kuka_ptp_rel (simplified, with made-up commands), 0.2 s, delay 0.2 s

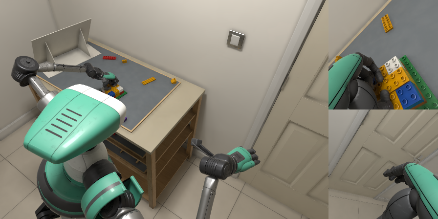R joints 136 92 -84 122 -96 79 -149, 468 -357 330, 27 0 -96, 96 1 27, 96, tips 15 -12 123, 21 106 124, 4 106 125, -13 107 122, -28 104 102. L joints 47 121 -61 114 96 -23 15, 407 539 52, 2 1 -100, -98 -18 -2, 8, tips 18 -31 106, 18 -62 108, 6 -45 63, -10 -43 56, -22 -42 51. Torso joints 173. Base. Camera 0 -565 1071, 41 55 -73, 82 -58 2

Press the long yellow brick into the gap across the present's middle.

R: PTP_REL {A1 0.05, A2 0.35, A3 0.05, A4 0.10, A5 0.14, A6 -0.03, A7 -0.20}
L: PTP_REL {A1 0.42, A2 0.68, A3 0.22, A4 0.47, A5 0.60, A6 -0.44, A7 -0.32}
L: GRIP(8.7)
L: SET_thumb({thumb_x -1.0, thumb_y 6.0, thumb_z 2.1})
L: SET_index({index_x -1.0, index_y -6.0, index_z 2.1})
